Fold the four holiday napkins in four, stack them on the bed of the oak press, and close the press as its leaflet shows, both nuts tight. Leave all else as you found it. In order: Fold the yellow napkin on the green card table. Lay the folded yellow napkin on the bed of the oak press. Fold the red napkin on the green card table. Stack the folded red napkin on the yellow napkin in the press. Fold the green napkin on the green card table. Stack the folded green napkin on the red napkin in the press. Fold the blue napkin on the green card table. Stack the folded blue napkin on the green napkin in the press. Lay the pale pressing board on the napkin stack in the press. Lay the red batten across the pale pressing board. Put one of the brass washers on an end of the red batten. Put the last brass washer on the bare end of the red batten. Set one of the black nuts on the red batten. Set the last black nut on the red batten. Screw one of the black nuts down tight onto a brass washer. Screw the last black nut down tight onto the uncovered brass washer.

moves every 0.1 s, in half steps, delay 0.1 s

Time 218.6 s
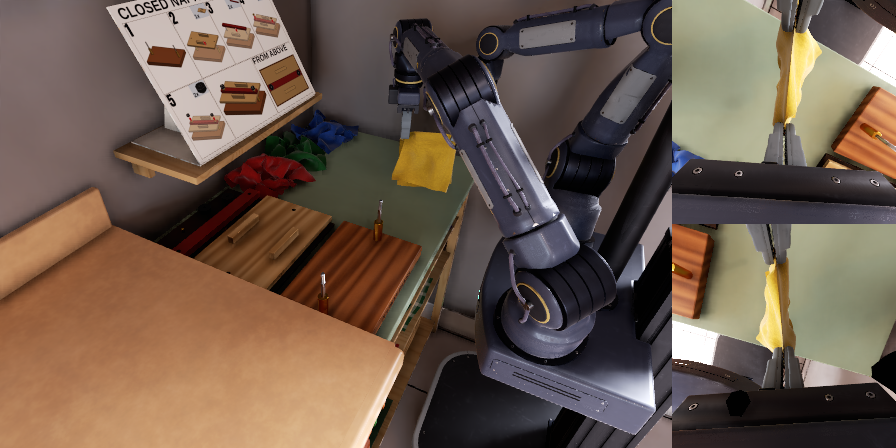C537 R572626498479598504511499599002e638543444 L543626501504600500489501401002e550568423

hold
hold
hold
hold
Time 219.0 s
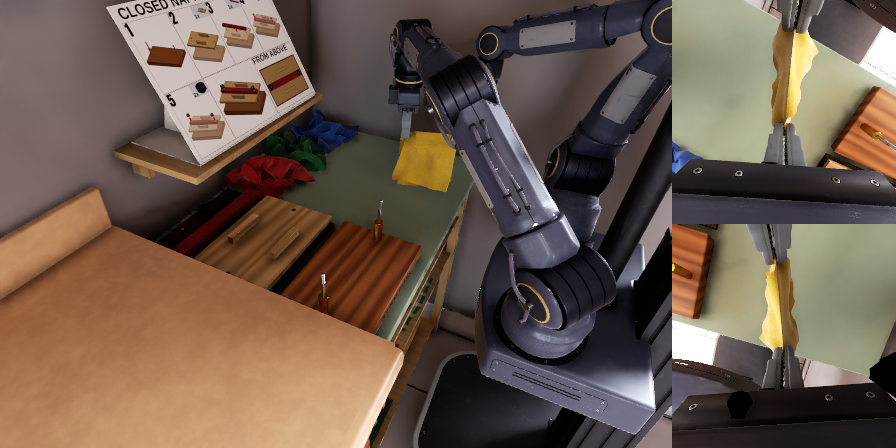C537 R572626498479598504511499599002e638543444 L543626501503600501489501401002e550568423

hold
hold
hold
hold
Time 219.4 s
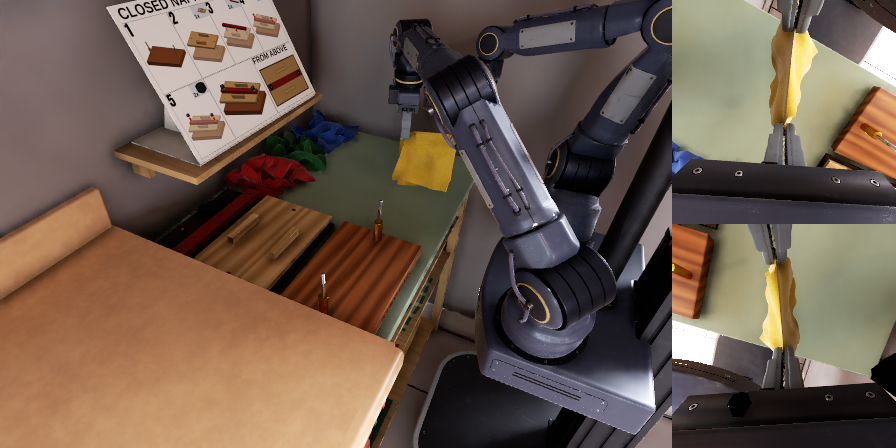C537 R572626498479598504511499599002e638543444 L543626501503600501489501401002e550568423

hold
hold
hold
hold
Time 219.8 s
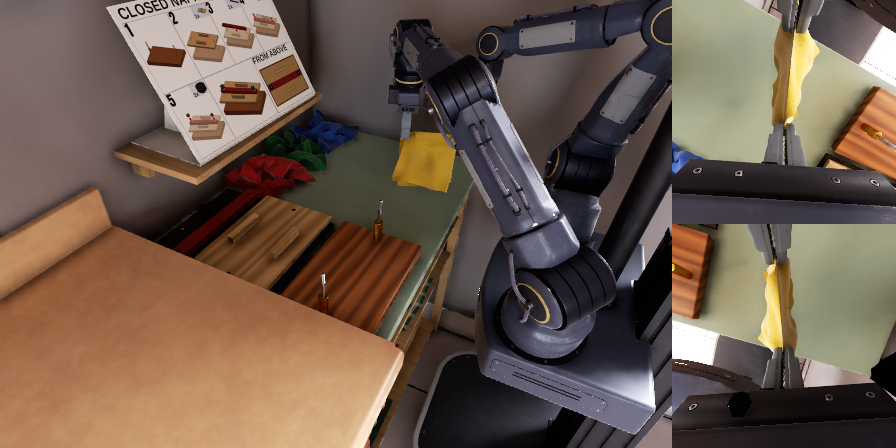C537 R572626498479598504511499599002e638543444 L543626501503600501489501401002e550568423

hold
hold
hold
hold
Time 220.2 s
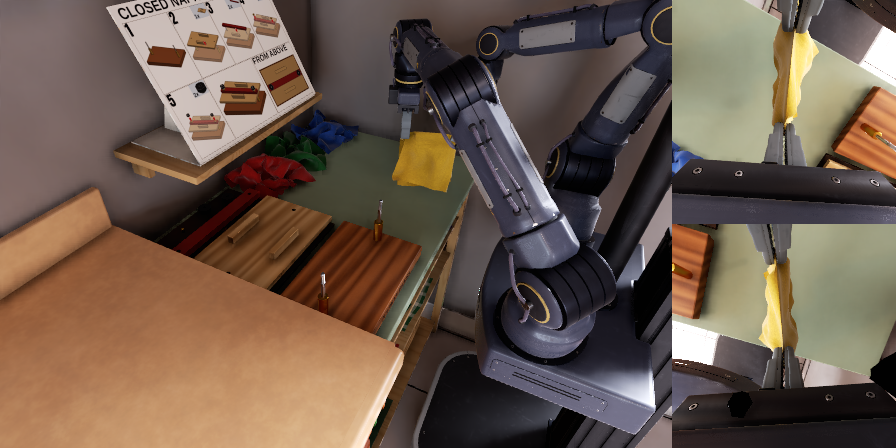C537 R572626498479598504511499599002e638543444 L543626501503600501489501401002e550568423

hold
hold
hold
hold
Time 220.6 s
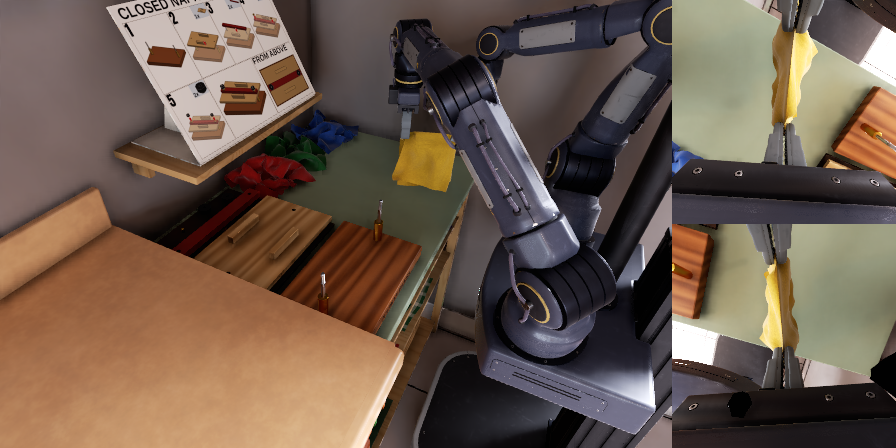C537 R572626498479598504511499599002e638543444 L543626501503600501489501401002e550568423

hold
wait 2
R501498479502484499500 L503498465502486499500
R502496460500470497500 L507496431500470497500
R505494451500464497500 L508492413500462497500
